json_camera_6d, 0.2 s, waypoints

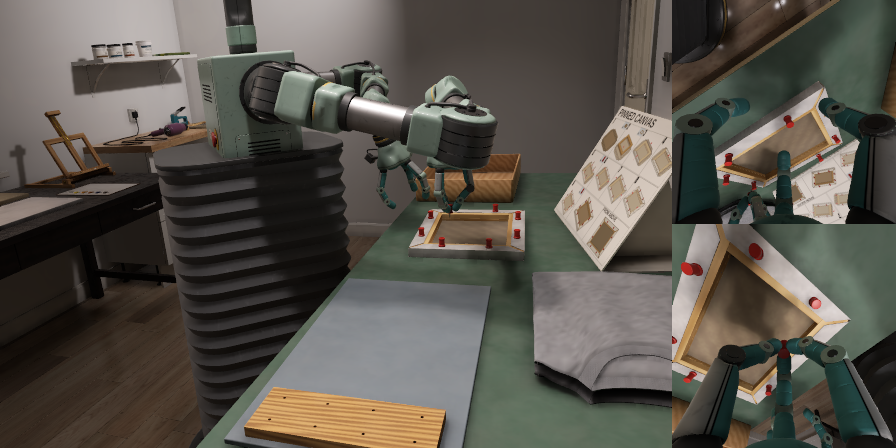R 256 -42 1238, 8 95 29, -98 2 20, 7, tips 0 -12 146, 10 6 145, -10 6 145. L 191 -75 1411, 42 86 30, 30 -44 85, 87, tips 0 52 147, 45 -26 146, -44 -25 147. Base. Camera 441, -8 -95 -29
{"right": {"position": [0.256, -0.042, 1.238], "rotation": [-0.184, 0.303, -0.935, -0.980, 0.021, 0.200], "gripper": 0.007, "thumb": [0.000, -0.012, 0.146], "index": [0.010, 0.006, 0.145], "middle": [-0.010, 0.006, 0.145]}, "left": {"position": [0.191, -0.075, 1.411], "rotation": [-0.860, 0.262, 0.438, 0.296, -0.443, 0.846], "gripper": 0.087, "thumb": [0.000, 0.052, 0.147], "index": [0.045, -0.026, 0.146], "middle": [-0.044, -0.025, 0.147]}, "base": [0.000, 0.000, 0.000]}

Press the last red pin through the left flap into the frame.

{"right": {"position": [0.276, -0.064, 1.304], "rotation": [-0.183, 0.306, -0.934, -0.979, 0.024, 0.200], "gripper": 0.000, "thumb": [0.000, -0.001, 0.141], "index": [-0.003, -0.003, 0.137], "middle": [0.004, -0.002, 0.137]}, "left": {"position": [0.190, -0.075, 1.410], "rotation": [-0.860, 0.263, 0.438, 0.296, -0.442, 0.847], "gripper": 0.087, "thumb": [0.000, 0.053, 0.146], "index": [0.045, -0.025, 0.146], "middle": [-0.044, -0.026, 0.147]}, "base": [0.000, 0.000, 0.001]}
